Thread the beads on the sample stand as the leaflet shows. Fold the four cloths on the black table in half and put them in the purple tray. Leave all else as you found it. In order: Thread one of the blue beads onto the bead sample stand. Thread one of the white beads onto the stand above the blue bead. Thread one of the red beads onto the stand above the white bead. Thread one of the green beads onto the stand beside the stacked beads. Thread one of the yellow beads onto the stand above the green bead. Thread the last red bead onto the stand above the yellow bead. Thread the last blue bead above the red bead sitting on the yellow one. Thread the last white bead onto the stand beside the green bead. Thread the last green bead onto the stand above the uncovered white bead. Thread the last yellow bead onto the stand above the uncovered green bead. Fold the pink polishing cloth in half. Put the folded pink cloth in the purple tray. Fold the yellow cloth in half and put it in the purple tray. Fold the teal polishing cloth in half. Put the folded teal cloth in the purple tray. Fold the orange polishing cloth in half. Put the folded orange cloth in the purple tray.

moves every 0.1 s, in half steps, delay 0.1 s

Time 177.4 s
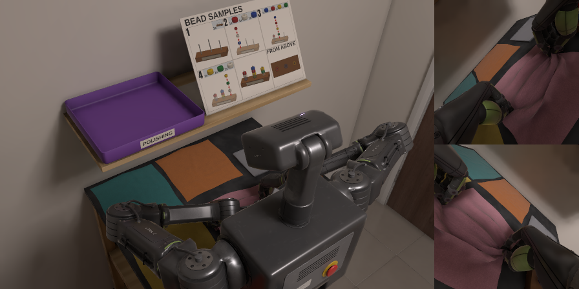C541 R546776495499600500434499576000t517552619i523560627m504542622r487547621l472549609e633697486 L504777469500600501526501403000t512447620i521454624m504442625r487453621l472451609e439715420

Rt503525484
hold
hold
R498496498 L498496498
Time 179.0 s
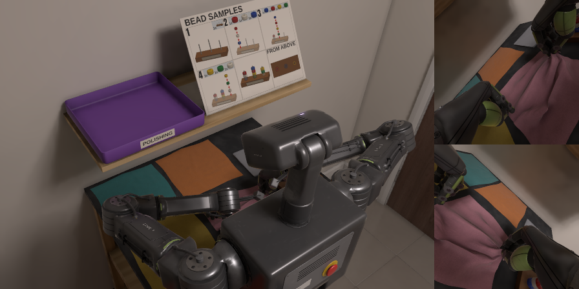C541 R545767497500600500435500576000t519552619i524560627m506545624r487547621l472549609e634695485 L503768469500600500526500403000t512449620i523455624m503443626r487449622l472447609e437709421

R500496498 L500496498
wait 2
R500498498
hold
Lt501503502
Lt501503501
L504502497t500506502i501495502m500499500r500497500l500498500
L510506500t500518503i503485504m500491500r500487501l499489501
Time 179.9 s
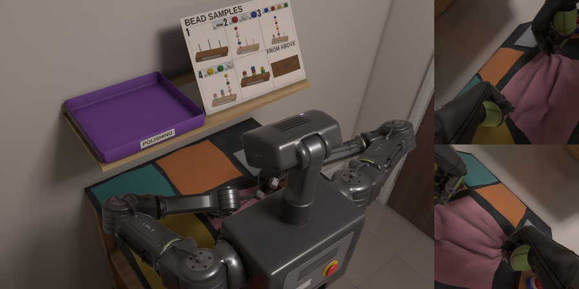C541 R545766497500600500435500576000t519552619i524560627m506545624r487547621l472549609e634694485 L503767469500600500526500403000t512450621i523453625m503442626r487449622l472447609e437708421

L511506502t500531503i502473503m499481501r500477501l498481501
Lt501530502i500474501m501486500r501482500l500480500
L500504498t501520500i498482498m501488499
L499514496t502509500r500492499l501490499
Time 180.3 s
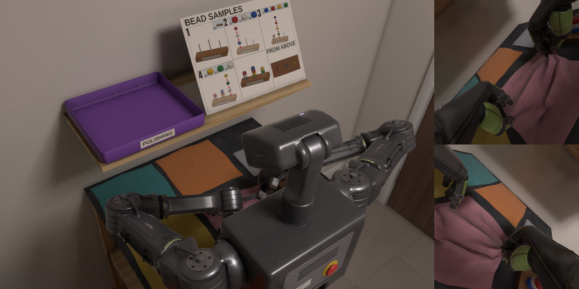C541 R545766497500600500435500576000t519552619i524560627m506545624r487547621l472549609e634694485 L505768470500600500526500403032t512476624i525430628m503427627r487430623l471430610e439709422

L499520496i498497499l501494499
L500522498
L500522498t501500500
L500522498
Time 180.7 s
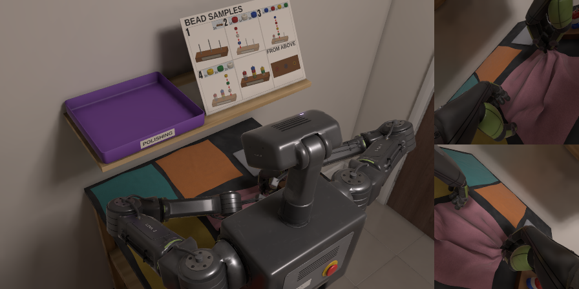C541 R545766497500600500435500576000t519552619i524560627m506545624r487547621l472549609e634694485 L505773470500600500526500403048t513485624i522422626m504422625r487422622l472420609e439712422

L500518498
L500516498t501499500i499500499
L500512498
L499512496
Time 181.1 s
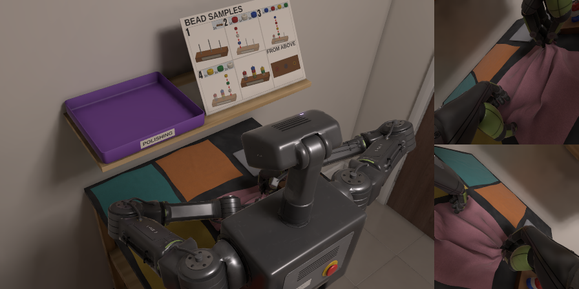C541 R545766497500600500435500576000t519552619i524560627m506545624r487547621l472549609e634694485 L505777470500600500526500403047t514485624i522423626m504422625r487422622l472419609e440714422

L499512496t501499501
hold
Lt501495500i500504500m500504500r500505500l500506500
Lt501495500
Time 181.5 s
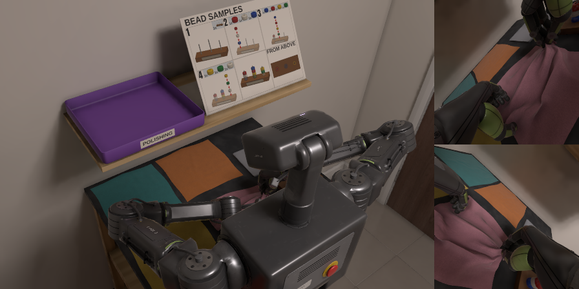C541 R545766497500600500435500576000t519552619i524560627m506545624r487547621l472549609e634694485 L505777470500600500526500403047t514485624i521423625m504422625r487422622l472419609e440714422

Lr500505500l500506500
Lt501499500i500505500m501505500r500505500l500506500
Lr500505500l500506500
Li499500500m500504500r500505500l500505500
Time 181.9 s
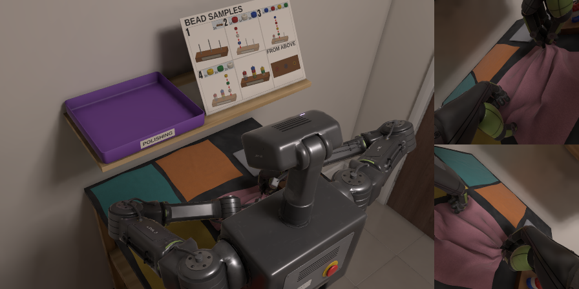C541 R545766497500600500435500576000t519552619i524560627m506545624r487547621l472549609e634694485 L505777470500600500526500403045t514485624i521424625m504425625r487428622l472427609e440714422

Lm500504500r500505500l500505500
Li500499500m500504500r500505500l500505500
Lt502499500m500505500r500505500l500505500
Lt502491500i500504500m500502500r500497500l500495500
